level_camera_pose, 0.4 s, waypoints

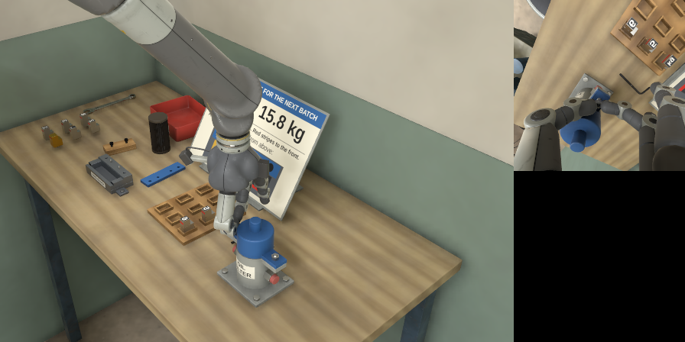R -40 710 878, 0 100 0, 29 0 96, 5, tips 0 -16 158, 30 96 176, 0 12 160, -30 98 175. Base. Camera 818, 0 56 83, 100 0 0
R490677469500600500529500596005t500500500i500500500m500500500r500500500 B500500500

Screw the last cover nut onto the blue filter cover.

R490678469500600500529500596000t500507496m500491496
